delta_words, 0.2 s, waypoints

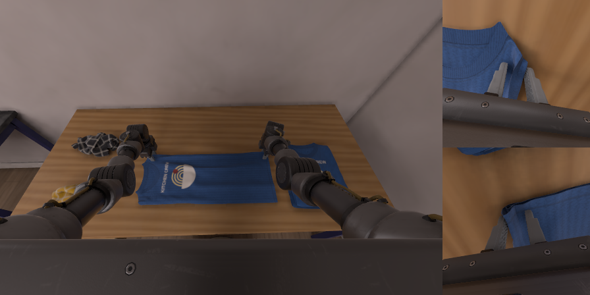R 237 804 494, 0 100 0, 2 0 -100, 30. L -372 803 481, 0 100 0, -2 0 100, 30. Base. Head 0 56. Camera 1629, 0 83 56, 100 0 0

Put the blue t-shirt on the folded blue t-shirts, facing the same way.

R right 0 L right 0 B500500500
